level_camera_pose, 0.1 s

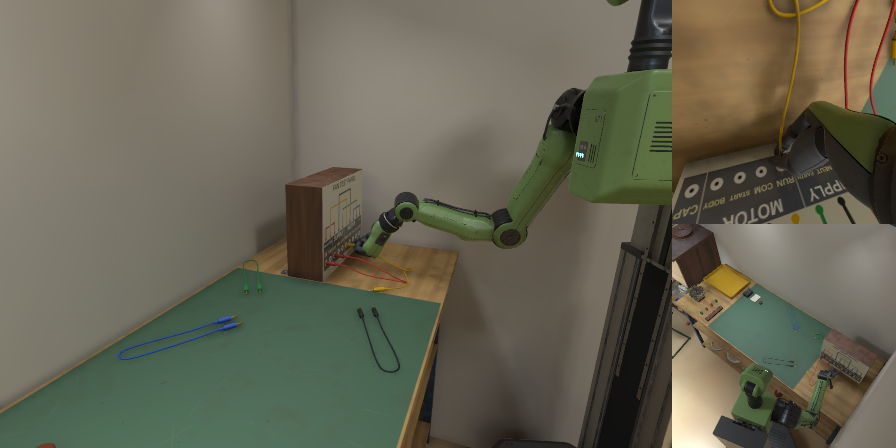R 69 424 1203, -62 28 73, -19 85 -49, 0, tips 18 40 124, 22 52 126, 7 44 64, -10 42 57. Base. Camera 478, 0 28 96, 100 -1 0
R517606551438528573481585451000t500500500i500500500m500500500r500500500 B500500500

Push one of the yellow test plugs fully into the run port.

R515606551437527573481585452000t499513496i497487495m500501501r500501500
